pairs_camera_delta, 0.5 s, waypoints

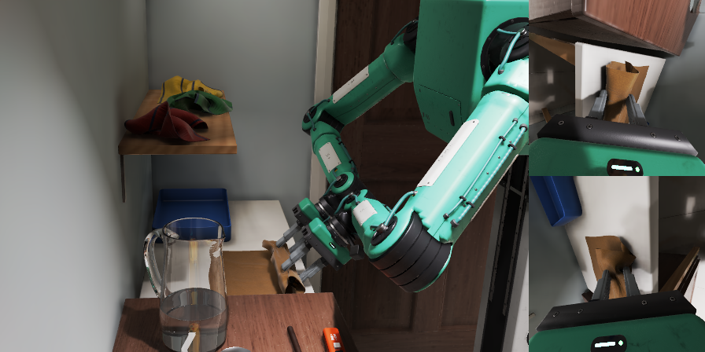R 51 174 1408, -74 66 13, 67 69 29, 25. L 65 213 1282, -74 66 13, -67 -69 -29, 37. Base. Camera 618, 2 -96 -30

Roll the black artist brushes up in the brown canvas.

R: position x=+2 y=+0 z=+1 rotation rx=-1.5 ry=-4.3 rz=+13.5 grip=-4 | L: position x=+2 y=+2 z=+0 rotation rx=-1.6 ry=-3.9 rz=+13.3 grip=-4 | base forward=+0 left=+0 turn_left=+0.0
